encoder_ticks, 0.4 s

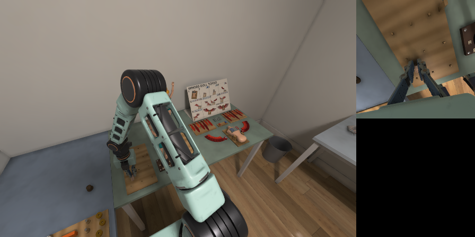R joints -8 49 20 108 -32 29 59, 452 185 30, -1 0 -100, -15 -99 1, 13. Torso joints 360. Base. Camera -2 100 766, 70 -32 -64, -41 -91 0
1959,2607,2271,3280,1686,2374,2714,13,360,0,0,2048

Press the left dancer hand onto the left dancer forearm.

1998,2553,2311,3287,1717,2429,2668,0,360,0,0,2048
